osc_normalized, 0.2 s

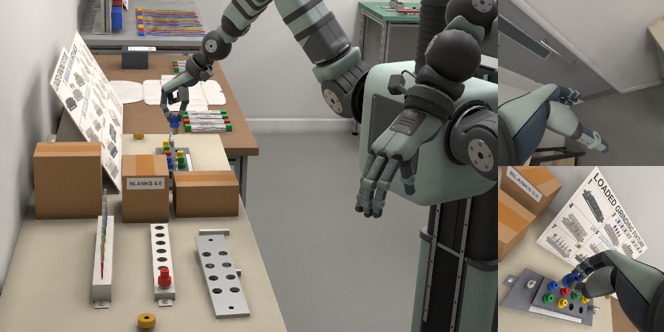R 305 -585 166, -1 0 -100, 74 -67 -1, 7, tips 12 29 105, 20 51 106, 5 47 105, -8 36 49. L 470 381 330, 0 0 -100, -97 -23 1, 81, tips 13 10 103, 18 -89 104, 3 -89 105, -11 -90 102. Base. Camera 1155 1148 718, -49 -80 -33, -86 51 4

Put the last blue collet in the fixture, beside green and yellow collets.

[-0.133, -0.222, -0.137, 0.006, -0.002, -0.085, 1.00, 0.000, 0.000, 0.000, 0.000, 0.000, 0.000, 0.000, 0.000, 0.000, 0.000, 0.000, 0.000, 0.000, -0.002, 0.001, 0.000, 0.000, 0.000, -1.00, 0.000, 0.000, 0.000, 0.000, 0.000, 0.000, 0.000, 0.000, 0.000, 0.000, 0.000, 0.000, 0.000, 0.000, 0.000]
